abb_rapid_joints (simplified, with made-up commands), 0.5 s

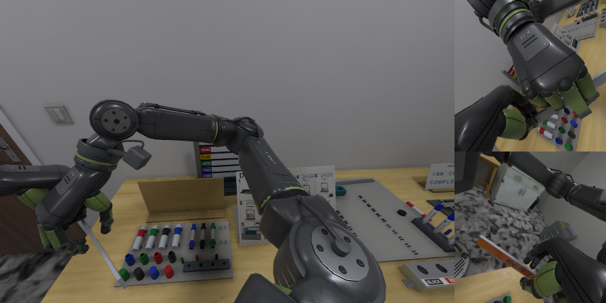R joints 96 43 -71 111 113 -73 -18, 384 -62 381, 2 2 -100, 1 100 2, 23, tips 15 28 125, 24 66 125, 6 65 126, -10 40 66, -22 39 59. L joints 94 17 -72 78 111 -74 -27, 477 -60 383, -4 -8 -100, 0 100 -8, 0, tips 15 -41 124, 24 -54 125, 7 -54 125, -10 -43 56, -22 -42 51. Torso joints 464. Base. Head -53 32. Camera 79 -73 675, 51 -68 -53, -80 -60 0
T_ROB_R: MoveAbsJ [95.8,43.1,-70.9,111.4,113.4,-73.2,-18.3], v10, fine, tool0;
T_ROB_R: g_MoveTo 22.6;
T_ROB_R: Set_thumb [14.6,27.9,124.9];
T_ROB_R: Set_index [24.2,66.0,125.4];
T_ROB_R: Set_middle [5.9,65.1,125.7];
T_ROB_R: Set_ring [-10.1,40.3,65.7];
T_ROB_R: Set_little [-21.8,39.4,59.2];
T_ROB_L: MoveAbsJ [94.3,16.9,-71.9,78.1,110.7,-73.5,-26.9], v10, fine, tool0;
T_ROB_L: g_MoveTo 0.0;
T_ROB_L: Set_thumb [15.2,-41.3,123.7];
T_ROB_L: Set_index [23.8,-54.1,125.2];
T_ROB_L: Set_middle [6.6,-54.3,124.8];
T_ROB_L: Set_ring [-9.9,-43.0,56.0];
T_ROB_L: Set_little [-22.0,-42.1,50.8];
Set_torso [463.9];
Set_base [0.0,0.0,0.0];
Set_head [-52.9,31.7];

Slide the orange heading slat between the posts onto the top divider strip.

T_ROB_R: MoveAbsJ [95.8,43.1,-70.9,111.4,113.4,-73.2,-18.2], v10, fine, tool0;
T_ROB_R: g_MoveTo 6.7;
T_ROB_R: Set_thumb [14.6,37.5,124.9];
T_ROB_R: Set_index [23.2,58.6,125.5];
T_ROB_R: Set_middle [5.9,56.3,125.8];
T_ROB_R: Set_ring [-10.2,40.2,65.6];
T_ROB_R: Set_little [-20.9,39.4,58.8];
T_ROB_L: MoveAbsJ [94.3,16.9,-71.9,78.0,110.7,-73.6,-26.9], v10, fine, tool0;
T_ROB_L: Set_thumb [24.2,-86.3,92.7];
T_ROB_L: Set_index [16.3,-24.0,106.2];
T_ROB_L: Set_middle [3.6,-28.4,107.7];
T_ROB_L: Set_ring [-10.0,-43.2,56.0];
T_ROB_L: Set_little [-21.6,-42.2,50.7];
Set_base [0.1,0.0,0.0];
